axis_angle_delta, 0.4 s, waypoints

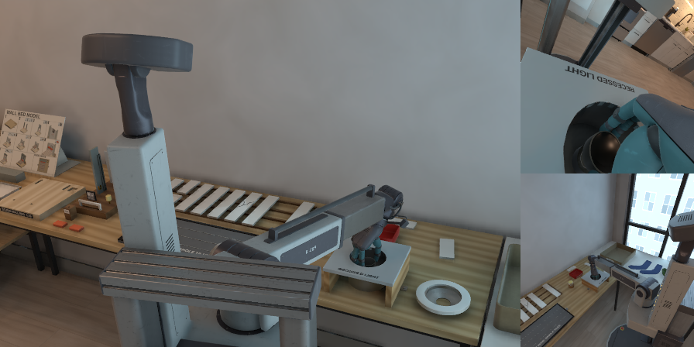R 595 -246 74, 5 -5 -100, -70 71 -7, 46, tips 15 15 122, 24 76 123, 7 77 123, -9 29 64, -18 31 56. Base. Camera -1056 -376 1196, 87 25 -43, 25 -97 -6

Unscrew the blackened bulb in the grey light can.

position: 0.0 0.0 0.0; rotation: 0.00 0.00 -1.00 29.6; gripper: 5.8; thumb: 0.0 -0.5 0.0; index: 0.0 0.9 0.0; middle: 0.0 0.8 0.0; ring: 0.1 0.0 0.3; little: 0.1 0.0 0.5
base: 0.0 0.0 0.0
